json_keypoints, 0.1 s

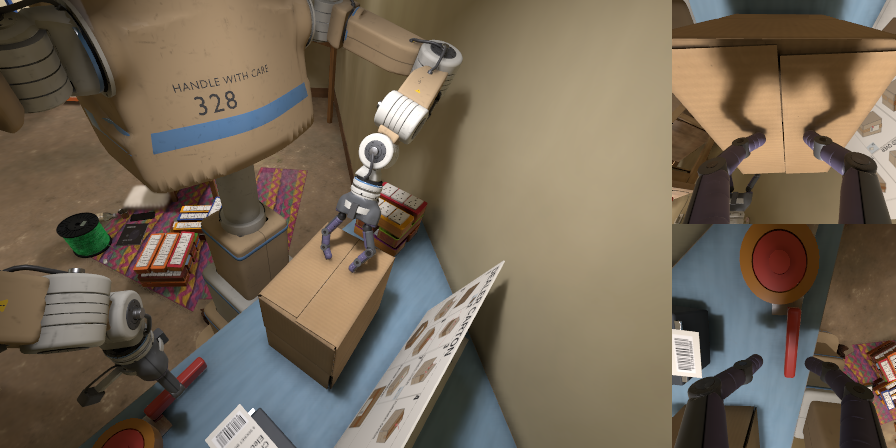R 239 -365 118, 0 1 -100, -99 -11 0, 48, tips 0 -33 146, 0 32 146. L 351 2 235, 7 -47 -88, 99 15 0, 43, tips 0 30 146, 0 -29 147. Base. Camera 579 -340 741, -42 58 -70, 76 64 7
{"right": {"points": [239.5, -365.9, 237.9, 272.8, -361.4, 117.8, 205.2, -368.5, 118.0], "thumb": [0.0, -32.5, 145.8], "index": [0.0, 32.0, 146.4]}, "left": {"points": [342.2, 58.2, 340.3, 382.1, 6.6, 234.9, 320.0, -2.7, 234.6], "thumb": [0.0, 30.3, 146.2], "index": [0.0, -29.0, 146.7]}, "base": [0.0, 0.0, 0.000]}

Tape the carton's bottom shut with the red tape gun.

{"right": {"points": [234.3, -372.1, 227.4, 267.6, -368.4, 107.4, 200.3, -375.4, 107.5], "thumb": [0.0, -32.0, 146.3], "index": [0.0, 32.2, 146.4]}, "left": {"points": [340.9, 57.2, 335.3, 386.6, 6.7, 229.7, 312.5, -4.4, 229.5], "thumb": [0.0, 33.2, 146.9], "index": [0.0, -38.1, 148.5]}}
